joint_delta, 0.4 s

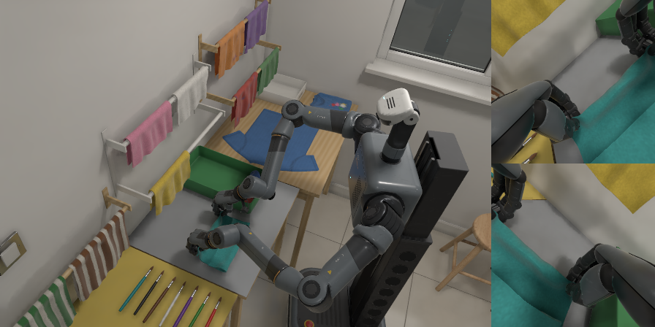R joints 78 40 -103 101 33 -66 111, 602 -29 44, 6 -2 -100, 99 -16 6, 0, tips 18 43 121, 25 58 125, 6 58 125, -13 53 121. L joints 40 50 -54 94 43 -45 30, 654 153 42, 6 -3 -100, -90 42 -7, 0, tips 18 -46 120, 25 -60 125, 6 -58 125, -13 -53 121. Torso joints 617. Base. Camera 465 1039 1346, 4 -73 -68, -99 -12 7

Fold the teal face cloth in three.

R502505480556406431570500t503524488i498480492m500490495r500500500 L425540540577412556550500t503479489i498520492m500510496r500500500 T502 B500500500
